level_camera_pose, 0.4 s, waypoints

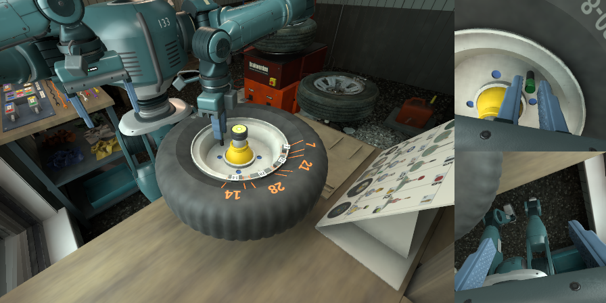R -272 236 417, 0 100 0, -83 0 -55, 90. L -36 325 453, 0 100 -1, 35 0 94, 20. Base. Camera 526, -4 66 75, 100 6 0
R432559354500600500417500445090 L491581363500600499535500594020 B500500500

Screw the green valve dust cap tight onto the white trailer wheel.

L491581363500600499536500593008
